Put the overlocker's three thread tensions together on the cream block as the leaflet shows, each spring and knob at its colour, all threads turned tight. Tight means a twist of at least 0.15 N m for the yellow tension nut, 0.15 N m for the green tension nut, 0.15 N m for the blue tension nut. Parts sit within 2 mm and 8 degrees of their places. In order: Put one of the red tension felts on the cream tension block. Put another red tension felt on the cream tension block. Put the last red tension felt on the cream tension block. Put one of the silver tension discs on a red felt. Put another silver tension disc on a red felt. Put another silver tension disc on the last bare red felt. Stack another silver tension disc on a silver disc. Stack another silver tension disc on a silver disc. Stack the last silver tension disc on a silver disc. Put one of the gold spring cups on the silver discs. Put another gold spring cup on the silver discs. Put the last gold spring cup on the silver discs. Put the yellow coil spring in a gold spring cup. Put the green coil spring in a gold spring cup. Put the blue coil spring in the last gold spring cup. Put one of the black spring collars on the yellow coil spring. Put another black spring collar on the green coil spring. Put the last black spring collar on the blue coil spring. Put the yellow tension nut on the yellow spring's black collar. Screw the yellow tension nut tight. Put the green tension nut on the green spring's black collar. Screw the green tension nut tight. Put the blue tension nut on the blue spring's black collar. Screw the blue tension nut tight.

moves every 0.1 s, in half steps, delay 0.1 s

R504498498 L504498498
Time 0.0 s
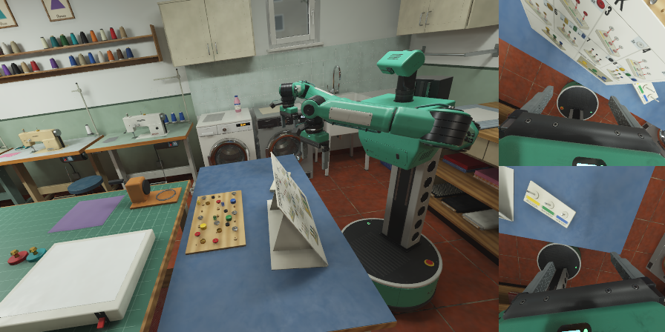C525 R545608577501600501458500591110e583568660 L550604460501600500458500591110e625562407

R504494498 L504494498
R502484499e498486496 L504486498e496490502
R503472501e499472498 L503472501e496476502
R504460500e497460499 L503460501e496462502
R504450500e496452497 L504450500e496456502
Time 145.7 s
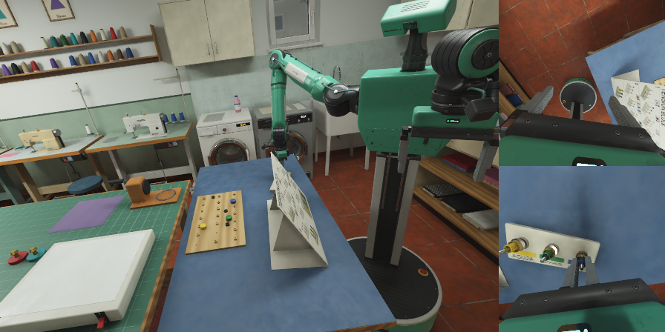C525 R528658555501600501493499600013e540516585 L584564353501600501414500551110e676522352

R502500499
R502504499
R503506501
R503508501
hold
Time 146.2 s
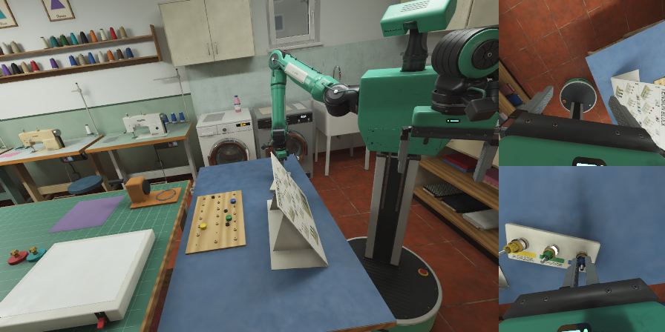C525 R528659554501600501493500600013e540517585 L584564353501600501414500551110e676522352

hold
hold
R503502501500500500515
R503494501
R503466501e511466487
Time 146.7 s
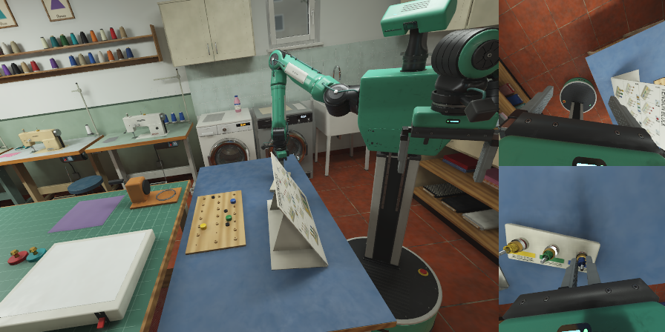C525 R528659554501600501493499600028e540517585 L584565353501600501414500551110e676523352

R501438497e514436470
R483438480e494438458
R457458457e472466458
R429482436e454500467
R411498422e446528478
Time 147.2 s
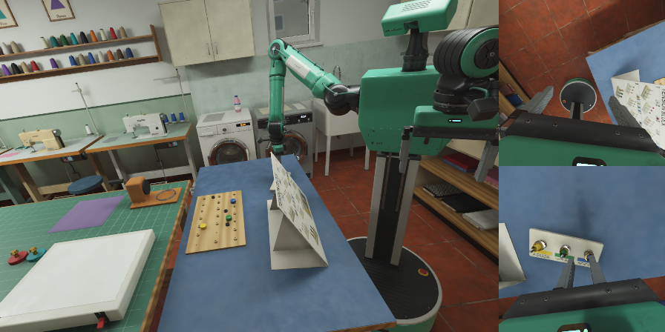C525 R519648546501600501493499600028e537506576 L584565353500600501414500551110e676522352

R405504416e443546486
R406504413e444556491
R408506412e441564490
R407510411e438574485
R406514413e438580480
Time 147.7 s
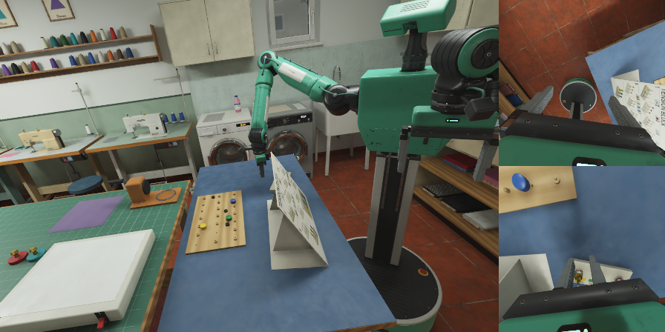C525 R494650523501600501493499600028e522521573 L584564353501600501414500551110e676522352

R403516413
R403516413
R406516413
R407514415
R410514416
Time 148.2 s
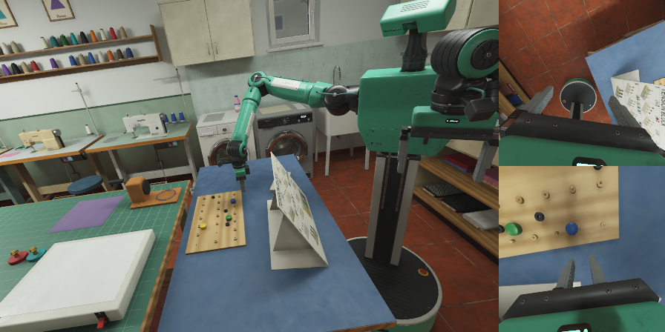C525 R469655500501600501493499600028e507544565 L584564353501600501414500551110e676522352

R414516420
R424518431
R445524450
R467526470
R485516488
